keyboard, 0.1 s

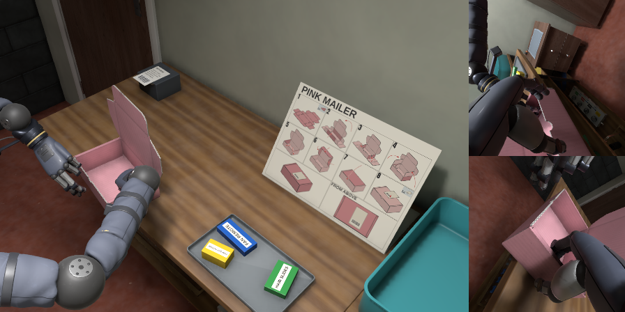R -277 936 854, 11 97 24, -71 -9 69, 22, tips 15 27 124, 23 64 125, 6 63 124, -10 43 55, -22 41 52. L -441 883 875, 40 88 24, -52 0 86, 80, tips 15 1 125, 23 -94 125, 6 -94 125, -9 -41 66, -21 -39 59. Base. Camera 1750, 0 67 74, 100 0 0

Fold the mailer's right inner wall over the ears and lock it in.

R> z24 ring 0 -1 2 L> f5
